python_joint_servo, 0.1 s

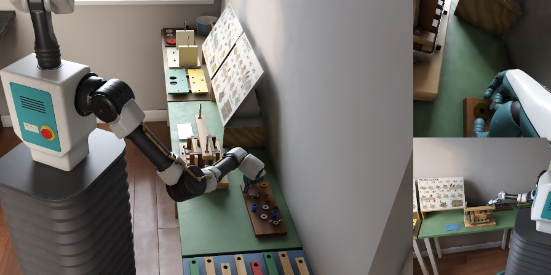R joints 2 40 75 58 -44 -22, 434 -484 17, 4 7 -100, 100 8 4, 20, tips 16 23 106, 17 72 107, 6 44 75, -10 40 66, -22 39 60. Torso joints 440. Base. Camera -898 -841 1195, 76 31 -57, 40 -92 3
arm.servo_j([0.035, 0.693, 1.312, 1.009, -0.765, -0.382])
arm.gripper.move(0.020)
arm.move_thumb(0.016, 0.023, 0.106)
arm.move_index(0.017, 0.072, 0.107)
arm.move_middle(0.006, 0.044, 0.075)
arm.move_ring(-0.010, 0.040, 0.066)
arm.move_little(-0.022, 0.039, 0.060)
torso.move(0.440)
base.move(0.000, 0.000, 0.000)

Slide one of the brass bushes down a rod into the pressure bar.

arm.servo_j([0.043, 0.679, 1.289, 1.008, -0.757, -0.402])
arm.move_thumb(0.017, 0.022, 0.106)
arm.move_little(-0.021, 0.039, 0.060)
